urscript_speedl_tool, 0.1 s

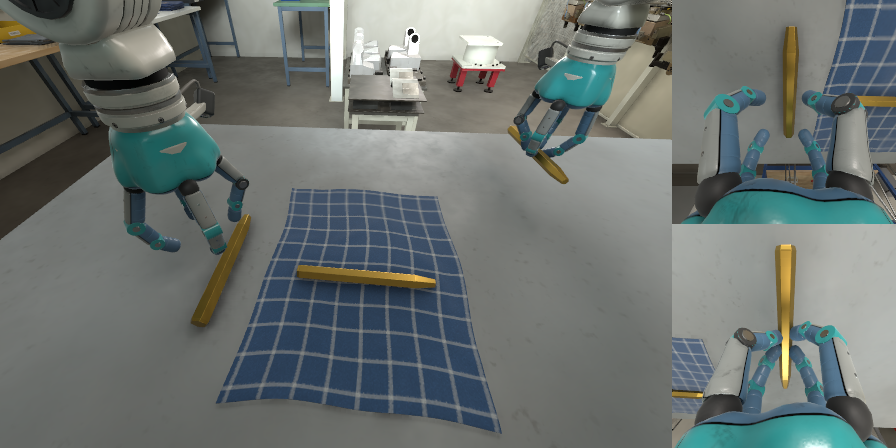R 327 215 392, -2 100 1, 69 2 -72, 14, tips 0 -11 121, 17 0 122, 0 16 122, -12 0 122. L -152 215 210, 0 100 -1, 76 1 65, 56, tips 0 35 123, 35 0 123, 0 -35 123, -34 0 123. Base. Head 6 45. Camera 1167, 0 71 71, 100 0 0

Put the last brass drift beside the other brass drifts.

speedl(in_tool([0.000, 0.000, 0.000, 0.00, 0.00, 0.00]), a=5) # right
rq_move(255) # right
set_thumb([0.000, 0.000, 0.000]) # right
set_index([0.000, 0.000, 0.000]) # right
set_middle([0.000, 0.000, 0.000]) # right
set_ring([0.000, 0.000, 0.000]) # right
speedl(in_tool([-0.001, 0.001, 0.013, 0.00, 0.00, 0.00]), a=5) # left
rq_move(142) # left
set_thumb([0.000, 0.000, 0.000]) # left
set_index([0.000, 0.000, 0.000]) # left
set_middle([0.000, 0.000, 0.000]) # left
set_ring([0.000, 0.000, 0.000]) # left
set_base([0.000, 0.000, 0.00])
set_head([0.00, 0.00])
